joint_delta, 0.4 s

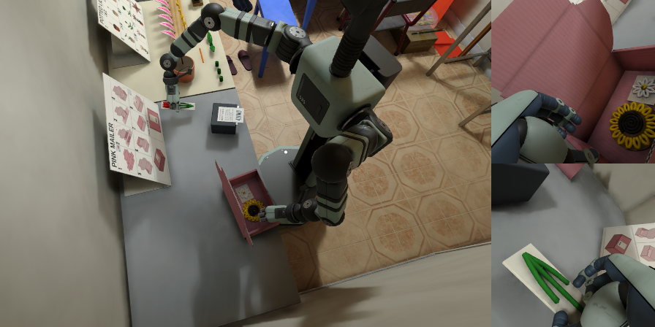R joints 106 50 1 66 -31 -44 -91, 481 -428 50, 0 0 -100, 44 90 0, 22, tips 14 15 91, 14 62 92, 5 37 56, -8 34 50. L joints 128 6 -33 133 -62 19 -61, 405 222 143, 3 -13 -99, -87 48 -9, 32, tips 13 -17 105, 17 -62 105, 3 -61 106, -10 -62 102. Torso joints 778. Base. Camera 647 378 1161, -24 -33 -91, -86 51 4

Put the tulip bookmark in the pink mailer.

R635437474735602714563485t499504499i501495499m500500499r500501498 L500500500500500501500499t500500500i500500500m500499500r500500500 B500500500
